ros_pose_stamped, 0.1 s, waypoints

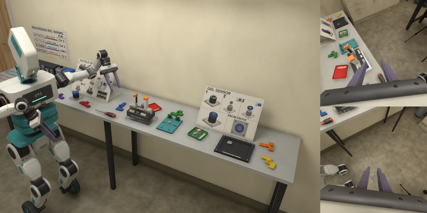R 455 -133 210, 26 36 -90, 81 -58 0, 27. L 368 464 263, 60 -17 -78, -28 -96 0, 54. Base. Camera 1682 -796 1178, -50 70 -51, 80 59 2
right_pose: {position: {x: 0.4551, y: -0.1331, z: 0.2104}, orientation: {x: -0.866, y: -0.446, z: -0.202, w: 0.102}}
right_gripper: {position: 0.0268}
left_pose: {position: {x: 0.3678, y: 0.4637, z: 0.2632}, orientation: {x: 0.935, y: -0.132, z: 0.327, w: 0.046}}
left_gripper: {position: 0.0544}
base: {forward: 0.0000, left: 0.0000, turn_left: 0.000}

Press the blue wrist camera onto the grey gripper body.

right_pose: {position: {x: 0.4559, y: -0.1319, z: 0.2106}, orientation: {x: -0.867, y: -0.446, z: -0.200, w: 0.103}}
left_pose: {position: {x: 0.3678, y: 0.4646, z: 0.2626}, orientation: {x: 0.936, y: -0.128, z: 0.324, w: 0.042}}
base: {forward: -0.0755, left: 0.0038, turn_left: -0.097}
